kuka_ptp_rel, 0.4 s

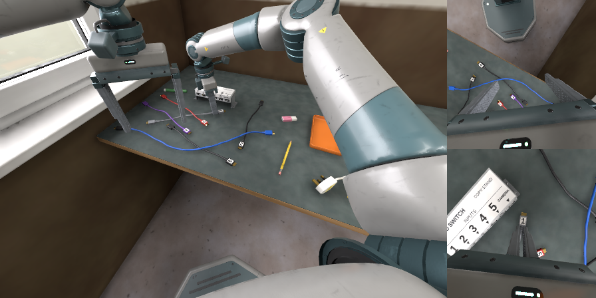R joints 109 13 -126 66 -65 78 -45, 741 -157 816, -1 -16 -99, -100 3 1, 7. L joints 109 23 -82 108 112 -99 88, 499 52 986, 0 0 -100, 0 100 0, 128. Torso joints 529. Camera 132 -22 1253, 64 -19 -75, -28 -96 0

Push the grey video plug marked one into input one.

R: PTP_REL {A1 -1.15, A2 -4.36, A3 4.59, A4 -6.77, A5 -2.74, A6 2.00, A7 -23.72}
R: GRIP(0.0)
L: PTP_REL {A1 -0.02, A2 0.01, A3 -0.01, A4 -0.06, A5 -0.01, A6 -0.01, A7 -0.07}
